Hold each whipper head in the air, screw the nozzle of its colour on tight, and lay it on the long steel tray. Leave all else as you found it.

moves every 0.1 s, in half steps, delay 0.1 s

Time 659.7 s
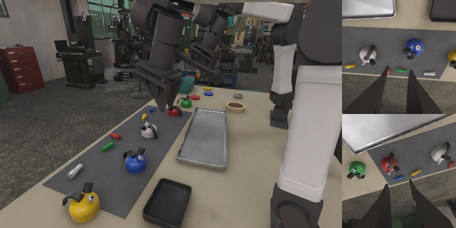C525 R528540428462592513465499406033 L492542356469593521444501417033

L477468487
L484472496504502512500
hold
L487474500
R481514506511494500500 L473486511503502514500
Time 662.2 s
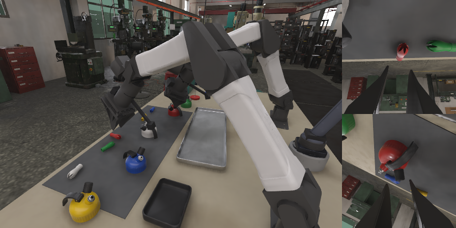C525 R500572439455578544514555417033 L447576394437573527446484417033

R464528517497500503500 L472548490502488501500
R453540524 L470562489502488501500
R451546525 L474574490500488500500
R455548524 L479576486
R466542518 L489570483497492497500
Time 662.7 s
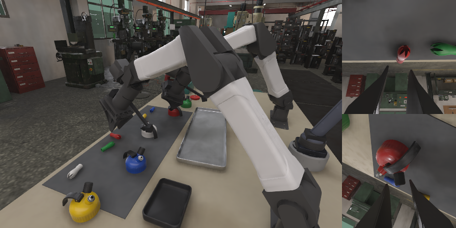C525 R497577442456578544512554417033 L444580394435572527449485415033

R475532510499498502500 L495558485
R480522503 L496546488
hold
hold
hold
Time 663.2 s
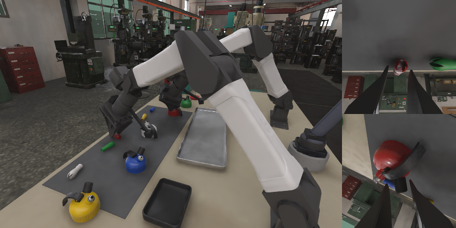C525 R495580444455577544512554417033 L444584394435572526449485415033

R489516502498498499467 L496532488497494497467
hold
hold
R490514503
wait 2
R494470500501500504500 L498486493498496499500
R495432496498498510500 L504442501504498499500
R485408476495484513500 L524412515518492492500
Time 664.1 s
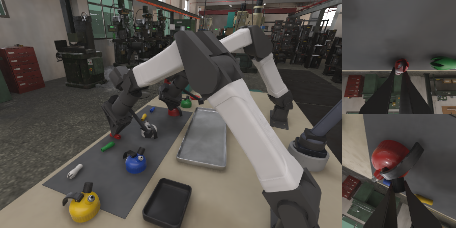C525 R495580444455578544512554417017 L444584394435572526449485415013

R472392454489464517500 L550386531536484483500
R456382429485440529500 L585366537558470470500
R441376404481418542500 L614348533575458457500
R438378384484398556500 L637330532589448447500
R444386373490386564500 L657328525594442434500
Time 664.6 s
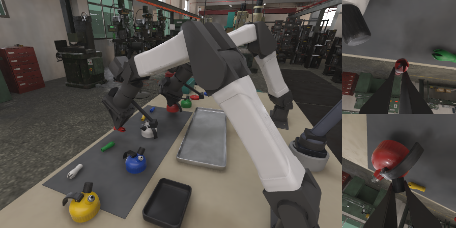C525 R493572439446577533522551417017 L450573396439573531456502410013

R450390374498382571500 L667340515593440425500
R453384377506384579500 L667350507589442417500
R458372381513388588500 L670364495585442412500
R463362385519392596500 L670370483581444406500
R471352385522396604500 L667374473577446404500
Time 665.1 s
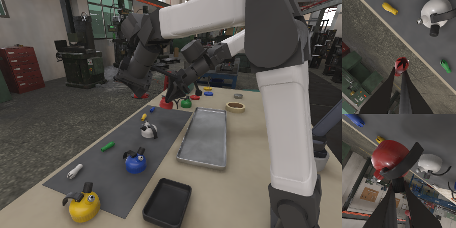C525 R490563422421560490552557436017 L473543398450569552492556418013

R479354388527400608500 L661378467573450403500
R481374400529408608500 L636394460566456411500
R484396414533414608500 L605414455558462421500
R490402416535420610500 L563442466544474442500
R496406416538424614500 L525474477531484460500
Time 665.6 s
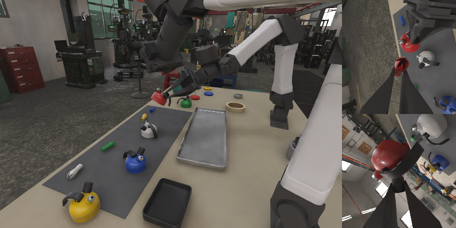C525 R488553407417528452546583470017 L496522392463563568540577450013

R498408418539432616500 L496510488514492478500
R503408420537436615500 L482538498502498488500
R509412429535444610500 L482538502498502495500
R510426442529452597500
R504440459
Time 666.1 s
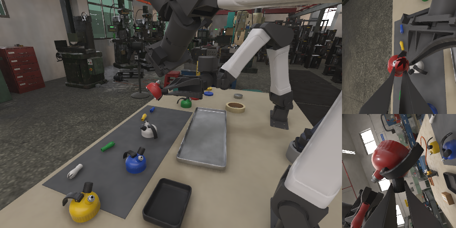C525 R486546394433502426506600497017 L498521388468561572555574461013

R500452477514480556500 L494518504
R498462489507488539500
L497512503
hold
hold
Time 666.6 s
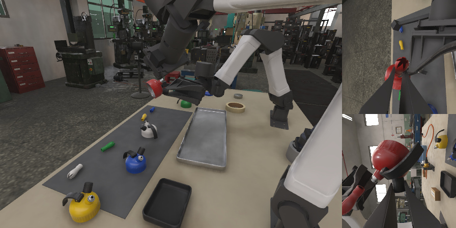C525 R487543389445493417482598504017 L497522389468562572555574460013

R504454499496496518500 L502502501
R513442494489494517500 L506496500503504499500
R515436495488494517500 L506494500
R515436495488494517500 L508494501
hold
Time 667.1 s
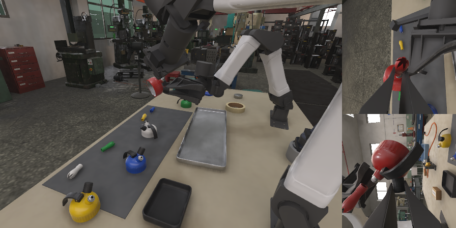C525 R487542389446491416480598502017 L497522389468562572555574461013

L506494500
hold
L506494500
hold
hold
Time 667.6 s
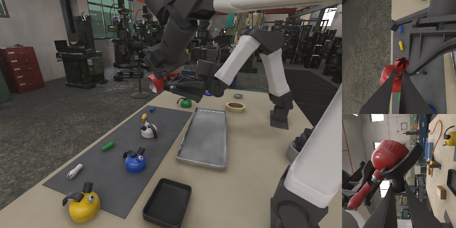C525 R488539388447488416479598499017 L498522389469562572555574460013

R511454498488494509500 L501490503505494491500
R515446495482492504500 L497486503511486483500
R517444495478490503500 L494484504512482479500
R516446497478492503500 L494484504512482479500
hold
hold
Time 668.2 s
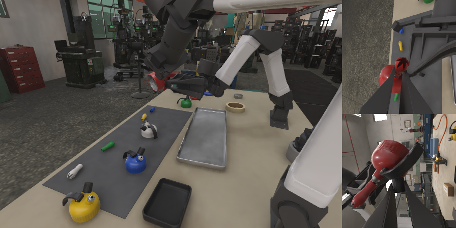C525 R489537388449483416484598491017 L497521389469562572562571466013

L497490501504494495500
L497492501
hold
R511464500498498516500
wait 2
R506470500496498511500 L501490503505496493500
R504474501495500507500 L505486504508496490500
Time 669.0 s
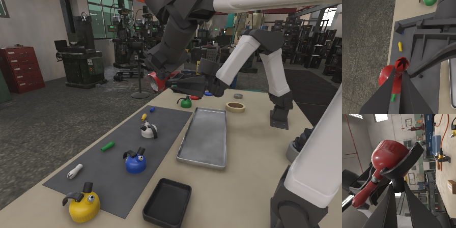C525 R489537388449482416486598488017 L497521389469562572565569468013

R502476501494500504500 L507486505509496486500
L507486505
L507486505508498490500
R504474501 L507488505
L505490504
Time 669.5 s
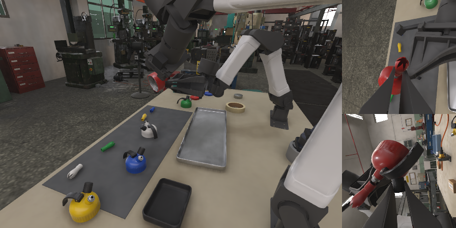C525 R489537388449482416488598486017 L497520390470562573568567471013

L505490504
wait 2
R506472500501500515500 L498496499499502504500
R509470499506500519500 L495500496496502511500
R510468497507500522500 L493502495493502512500
hold
L492500497
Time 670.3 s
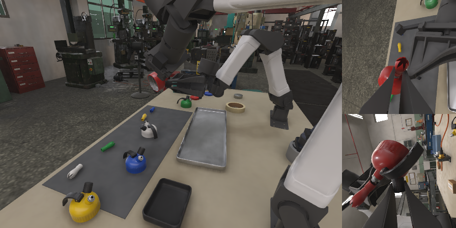C525 R489537388449482416487598487018 L497520390470562573568568471014

hold
L496498499497502508500
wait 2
R506470500500500513500 L494484506514488507500
R506470502 L494474511530478506500
L500482506532474505500
L508492501528476504500
